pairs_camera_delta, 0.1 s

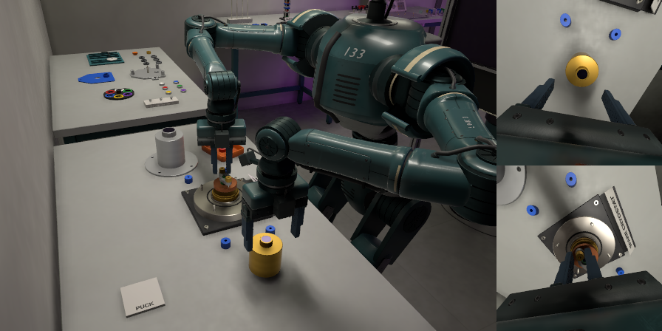R -65 6 954, -2 86 50, 99 -3 10, 22. L 46 135 744, -2 86 51, 91 -19 36, 90. Base. Camera 593, 2 -86 -51

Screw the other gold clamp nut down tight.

R: position x=+0 y=+0 z=+0 rotation rx=+0.7 ry=-24.0 rz=-14.2 | L: position x=+0 y=+0 z=+0
